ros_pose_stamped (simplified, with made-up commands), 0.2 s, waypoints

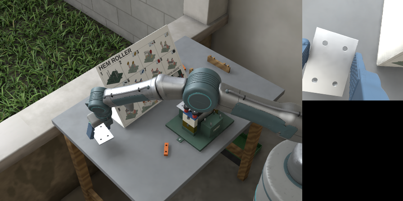R 705 404 72, 29 -16 -94, -8 -99 14, 66. Base. Camera -177 817 1189, 56 -42 -72, -62 -78 -3
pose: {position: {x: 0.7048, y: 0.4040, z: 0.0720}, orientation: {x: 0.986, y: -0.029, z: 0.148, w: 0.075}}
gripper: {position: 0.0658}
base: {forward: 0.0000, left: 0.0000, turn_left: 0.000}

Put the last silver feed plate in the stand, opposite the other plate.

pose: {position: {x: 0.6874, y: 0.3784, z: 0.1133}, orientation: {x: 0.963, y: -0.212, z: 0.131, w: 0.102}}
gripper: {position: 0.0562}
base: {forward: -0.0001, left: -0.0001, turn_left: 0.000}
